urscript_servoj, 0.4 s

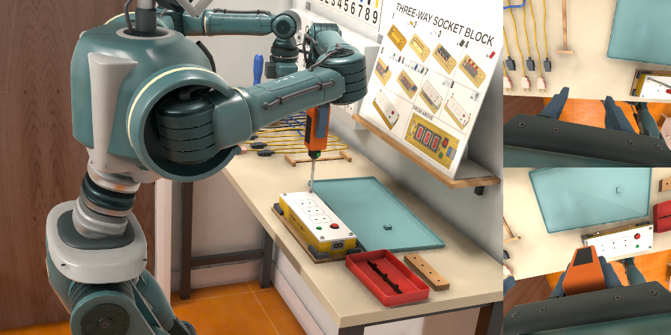R joints 99 -12 -93 63 -80 90 -105, 444 138 208, 1 0 -100, 0 -100 0, 42. L joints 92 67 -86 104 92 -95 27, 442 343 193, 1 0 -100, -17 -98 0, 66. Torso joints 391. Base. Camera -215 -1203 732, 33 86 -39, 94 -33 6
servoj([1.7292, -0.2062, -1.6200, 1.1036, -1.4030, 1.5654, -1.8351]) # right
rq_move(158) # right
servoj([1.6050, 1.1685, -1.5052, 1.8090, 1.6023, -1.6536, 0.4669]) # left
rq_move(102) # left
set_torso([0.391])
set_base([0.000, 0.000, 0.0000])

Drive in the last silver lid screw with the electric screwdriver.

servoj([1.7147, -0.2041, -1.6299, 1.1090, -1.4105, 1.5509, -1.8335]) # right
rq_move(187) # right
servoj([1.6047, 1.1660, -1.5055, 1.8035, 1.6029, -1.6540, 0.4640]) # left
set_base([0.000, 0.000, -0.0001])
